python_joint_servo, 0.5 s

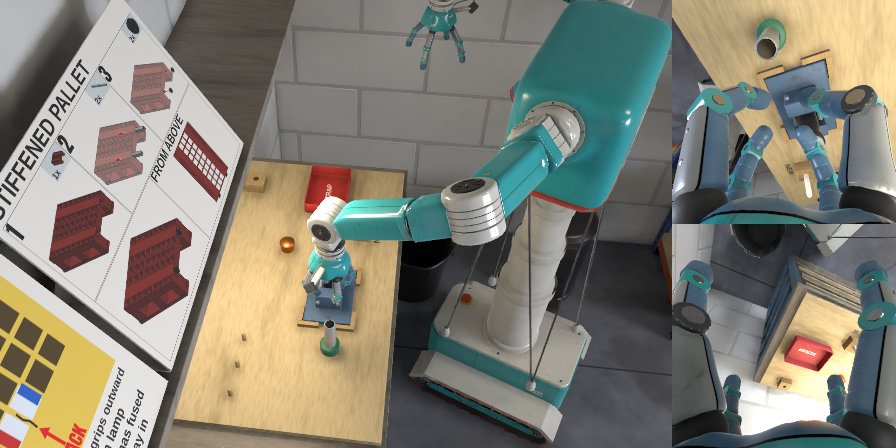R joints 93 34 -62 100 100 -101 -3, 390 -47 360, 0 0 -100, 0 100 0, 126, tips 0 -73 123, 72 0 123, 0 72 123, -72 0 123. L joints 41 107 -68 97 -75 61 48, 321 617 188, 1 1 -100, 66 75 1, 35, tips 0 25 121, 24 0 121, 0 -24 121, -23 0 121. Torso joints 530. Base. Camera -129 1388 1388, 33 -58 -74, -87 -49 0
right.servo_j([1.632, 0.588, -1.083, 1.749, 1.744, -1.755, -0.050])
right.gripper.move(0.126)
right.move_thumb(0.000, -0.073, 0.123)
right.move_index(0.072, 0.000, 0.123)
right.move_middle(0.000, 0.072, 0.123)
right.move_ring(-0.072, 0.000, 0.123)
left.servo_j([0.718, 1.870, -1.191, 1.696, -1.305, 1.064, 0.840])
left.gripper.move(0.035)
left.move_thumb(0.000, 0.025, 0.121)
left.move_index(0.024, 0.000, 0.121)
left.move_middle(0.000, -0.024, 0.121)
left.move_ring(-0.023, 0.000, 0.121)
torso.move(0.530)
base.move(0.000, 0.000, 0.000)

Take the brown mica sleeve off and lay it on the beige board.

left.servo_j([0.853, 1.782, -1.064, 1.811, -1.391, 1.290, 1.092])
left.gripper.move(0.014)
left.move_thumb(0.000, 0.020, 0.121)
left.move_index(0.016, 0.000, 0.119)
left.move_middle(0.000, -0.016, 0.119)
left.move_ring(-0.016, 0.000, 0.119)
